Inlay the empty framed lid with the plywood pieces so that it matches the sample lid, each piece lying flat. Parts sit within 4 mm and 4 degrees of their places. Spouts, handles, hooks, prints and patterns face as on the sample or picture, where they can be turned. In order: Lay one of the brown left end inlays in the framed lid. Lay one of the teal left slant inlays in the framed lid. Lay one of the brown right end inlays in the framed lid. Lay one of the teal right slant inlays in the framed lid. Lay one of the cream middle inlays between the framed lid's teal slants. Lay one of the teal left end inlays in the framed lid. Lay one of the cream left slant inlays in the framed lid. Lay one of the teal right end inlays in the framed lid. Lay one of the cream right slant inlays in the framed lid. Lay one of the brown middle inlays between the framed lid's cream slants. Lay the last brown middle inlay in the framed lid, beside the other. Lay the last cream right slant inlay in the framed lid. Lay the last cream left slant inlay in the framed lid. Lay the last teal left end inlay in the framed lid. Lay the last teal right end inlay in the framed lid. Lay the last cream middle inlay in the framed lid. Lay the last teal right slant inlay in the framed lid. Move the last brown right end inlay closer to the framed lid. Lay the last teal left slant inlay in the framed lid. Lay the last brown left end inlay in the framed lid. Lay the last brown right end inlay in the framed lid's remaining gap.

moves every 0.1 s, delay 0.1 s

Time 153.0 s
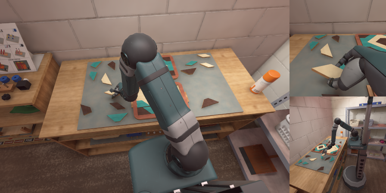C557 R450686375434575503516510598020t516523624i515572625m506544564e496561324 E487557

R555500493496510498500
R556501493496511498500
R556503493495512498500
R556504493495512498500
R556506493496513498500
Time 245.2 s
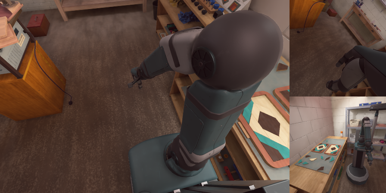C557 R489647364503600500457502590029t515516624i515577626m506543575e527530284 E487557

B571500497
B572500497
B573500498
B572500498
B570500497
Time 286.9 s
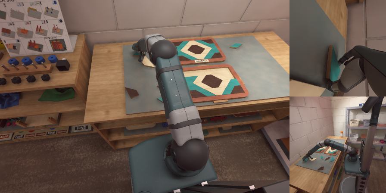C557 R492671459537579549420501560033t515514624i515580625m506545563e515581346 E487557

R500500497511491492500
R500491499507495495500
R500479500503498498500
R500466500
R503459499
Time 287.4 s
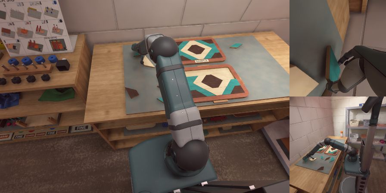C557 R492665459539568562414502552033t514514624i516579626m506545563e515577344 E487557

R519465493498503500500
R537477486497506501500t501508499
R547487482497507501500
R550492481497508500500
R551495482496508500500
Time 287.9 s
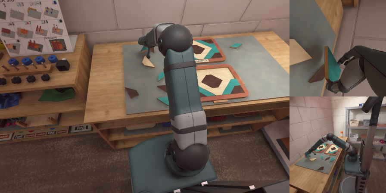C557 R507651452543570556419503559033t514514624i516579626m506545563e521563336 E487557

R551496482496508500500
R551496481497509501500
R551496481497509501500
R551497482496509500500
R552498482496509500500t502507500i500492499
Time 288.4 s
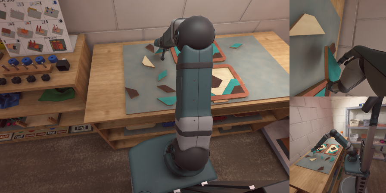C557 R534649441551574545429506570033t514514624i516579626m506545563e531553330 E487557

R552499481497510501500
R552499481497510501500
R552499481497510501500
R552499481497510501500
R552499481497510501500
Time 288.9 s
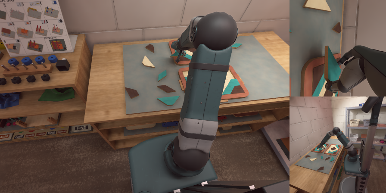C557 R562648430556577531443509582034t516513625i516579625m506545563e541549324 E487557

R552499481497510501500
R552501481497510501500
R552501481497511502500
R552501481497511502500
R552501480497510501500
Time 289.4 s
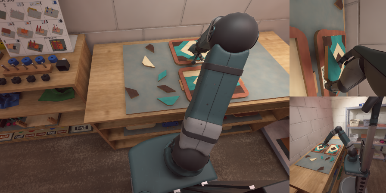C557 R589648420558580515460512591034t516513625i516579625m506545563e550547321 E487557

R552501481497510501500
R552502481497511502500
R552503480497511502500
R552503480498510502500
R551504480498510502500
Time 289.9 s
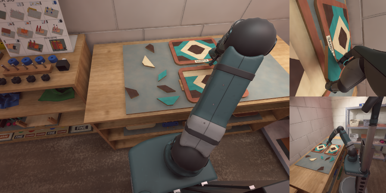C557 R619650408556583498479516596033t516513625i516579625m506545563e562550319 E487557

R551506480498510502500
R550510481498509502500
R545515483498508502500
R527522489499505501500t499508499m500500501
R510525496
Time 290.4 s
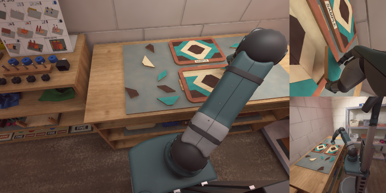C557 R641656399552584487494519598033t516513625i515579625m506545563e572556319 E487557

R501516499
R500505499
hold
hold
R499507501500497497500
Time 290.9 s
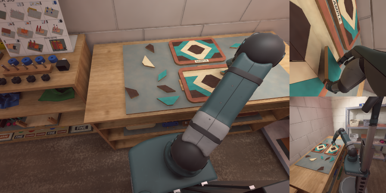C557 R642662398552584487494519598033t515513624i516579625m506545564e575559321 E487557

R498514501501495495500
R498514500501496496500
R499510500500498497500
R500506500500499499500
Rt501507500i500493500
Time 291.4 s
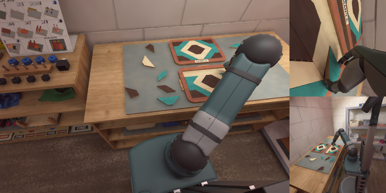C557 R642667398558581490490519598033t515513624i516579625m506545564e575561322 E487557

hold
hold
Rt500504500i500497500
Rt499500500i500500499
Rt500498500i501502500
Rt500496500i501504500
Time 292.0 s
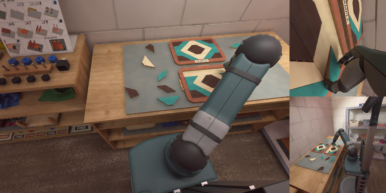C557 R642667398558581490490519598034t515513625i515580626m506545564e575561322 E487557

Rt500494500i500506500m500499503
Ri500507500m500499506
Rt500498500m500499507
Ri500505500m500500506
R500501499m500500505
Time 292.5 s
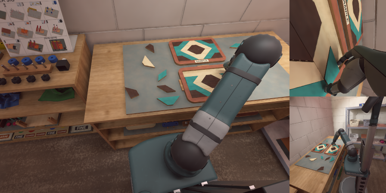C557 R642667399558581490490519598042t515507625i515586626m506544570e575561322 E487557

R500500497500500499500
R501500495
R501501494500500499500
R501501495i500499500
hold
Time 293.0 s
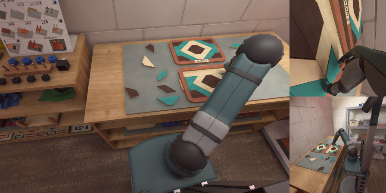C557 R642667397559580491490518598044t515507625i515590625m506544574e575560321 E487557

Ri501497500
Ri501496500
Ri501496500
R500500500i501496500
R500499502500499500500
R500494503
